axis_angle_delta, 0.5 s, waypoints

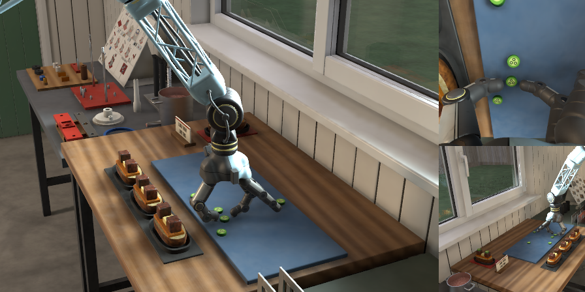R 771 -164 23, 2 0 -100, 99 -11 2, 29, tips 0 -28 158, 30 125 157, 0 25 160, -30 125 157. Base. Camera 126 -1288 800, 44 79 -42, 87 -49 0

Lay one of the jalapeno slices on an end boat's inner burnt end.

position: 0.0 0.0 -0.5; rotation: -0.22 -0.98 -0.02 0.2; gripper: 1.5; thumb: 0.0 0.6 0.0; index: 0.0 0.1 0.0; middle: 0.0 -0.9 0.0; ring: 0.0 0.0 0.0
base: 0.0 0.0 0.0
